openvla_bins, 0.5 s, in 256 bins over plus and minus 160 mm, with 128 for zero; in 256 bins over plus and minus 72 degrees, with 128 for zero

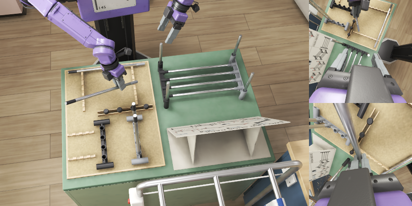R -142 -73 1404, 23 63 75, -73 -39 55, 11. L 44 -279 1346, -41 68 61, -34 -73 59, 74. Base. Camera 1357, 1 -47 -88

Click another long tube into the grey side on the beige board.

152 182 88 83 90 111 1 128 128 128 128 128 128 201 128 128 128
